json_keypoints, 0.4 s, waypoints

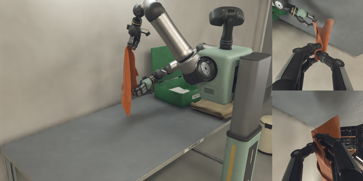R 639 94 173, 22 89 -41, -97 23 -3, 0, tips 0 -5 142, 23 3 144, 0 13 147, -23 2 144. L 592 170 506, 32 -5 -95, -33 93 -16, 1, tips 0 4 142, 23 0 143, 0 -14 148, -23 -2 144. Base. Camera -589 1351 814, 65 -68 -34, -72 -70 2
{"right": {"points": [613.6, -12.5, 222.8, 649.3, 91.6, 173.7, 629.6, 96.1, 173.2], "thumb": [0.0, -4.8, 142.5], "index": [23.0, 3.4, 144.2], "middle": [0.0, 13.2, 147.3], "ring": [-23.0, 2.0, 144.3]}, "left": {"points": [553.5, 176.1, 620.1, 588.2, 180.0, 504.9, 595.1, 160.9, 508.1], "thumb": [0.0, 4.3, 142.2], "index": [23.0, 0.0, 143.3], "middle": [0.0, -14.0, 148.0], "ring": [-23.0, -2.2, 143.9]}, "base": [0.0, 0.0, 0.000]}

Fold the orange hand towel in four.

{"right": {"points": [597.7, -35.0, 245.4, 629.1, 63.5, 183.5, 609.5, 67.3, 182.9], "thumb": [0.0, 3.3, 138.1], "index": [23.0, 2.7, 143.6], "middle": [0.0, 1.6, 143.1], "ring": [-23.0, 1.3, 143.6]}, "left": {"points": [541.3, 202.0, 614.4, 572.3, 202.7, 498.0, 578.1, 183.8, 501.2], "thumb": [0.0, -6.6, 136.1], "index": [23.0, -0.1, 143.2], "middle": [0.0, 1.6, 142.2], "ring": [-23.0, 0.7, 142.4]}, "base": [-0.1, 0.0, 0.000]}
